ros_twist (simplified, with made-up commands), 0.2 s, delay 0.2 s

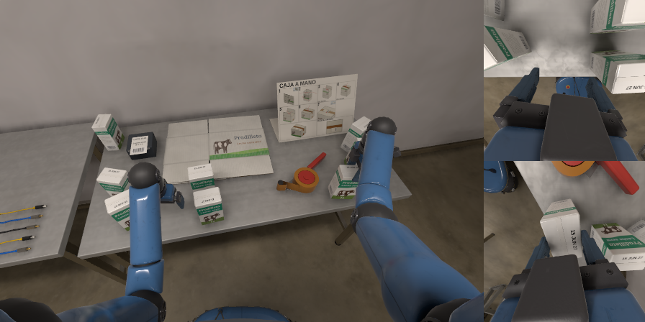R 619 -435 170, 0 -1 -100, 100 -3 0, 63. L 481 261 166, 15 2 -99, 0 -100 -2, 94. Base. Head 0 52. Camera 108 -2 880, 62 0 -78, 0 -100 0

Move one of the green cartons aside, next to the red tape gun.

right_twist: {linear: {x: 0.001, y: 0.003, z: -0.031}, angular: {x: -0.02, y: 0.01, z: 0.00}}
right_gripper: {position: 0.078}
left_twist: {linear: {x: 0.000, y: 0.000, z: 0.000}, angular: {x: 0.00, y: 0.00, z: 0.00}}
left_gripper: {position: 0.094}
cmd_vel: {linear: {x: 0.000, y: 0.000}, angular: {z: 0.00}}
head: {pan: 0.00, tilt: 0.00}
